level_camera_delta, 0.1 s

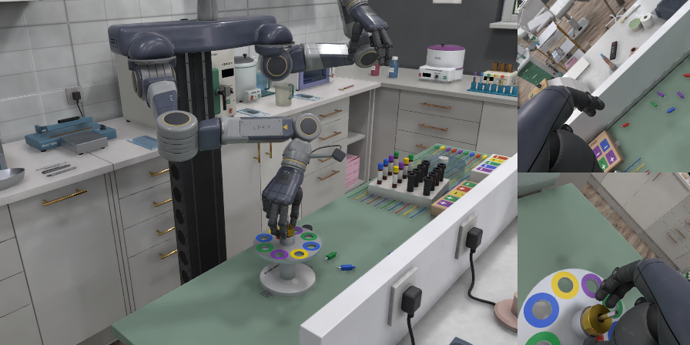R 54 529 960, 0 100 0, -53 0 -85, 42, tips 15 18 124, 23 75 125, 6 75 125, -10 40 66, -21 39 59. L 289 193 1283, 0 100 0, -59 0 80, 96, tips 15 12 123, 23 -106 124, 6 -106 125, -10 -40 67, -21 -39 60. Base. Camera 677, -1 38 93, 100 2 0

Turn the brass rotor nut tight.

R500501500500475500501t500499500m499500500r500500500l501500500 L500500500t500500500i499500500m500500500r500500500l500500501 B500500500
